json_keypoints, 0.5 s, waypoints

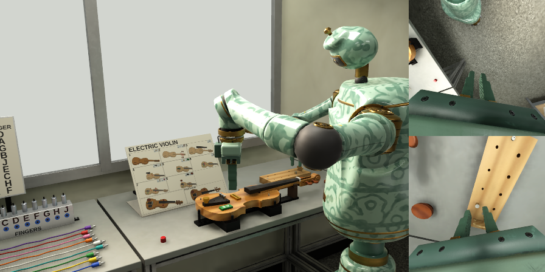R 221 -627 84, -1 0 -100, 94 -33 -1, 27. L 419 300 314, 0 0 -100, -7 100 0, 13. Base. Camera 292 1284 684, 19 -95 -23, -98 -19 -3
{"right": {"points": [221.6, -627.6, 204.1, 198.7, -619.6, 84.3, 242.7, -635.2, 84.0]}, "left": {"points": [419.7, 299.7, 434.2, 418.0, 316.0, 314.2, 420.3, 283.1, 314.2]}, "base": [0.0, 0.0, 0.000]}

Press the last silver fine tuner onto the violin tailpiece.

{"right": {"points": [221.7, -627.4, 196.0, 198.8, -619.6, 76.2, 242.8, -635.4, 75.9]}, "left": {"points": [420.2, 299.8, 433.9, 418.4, 316.2, 313.9, 420.7, 283.2, 313.9]}, "base": [-0.1, 0.2, 0.000]}
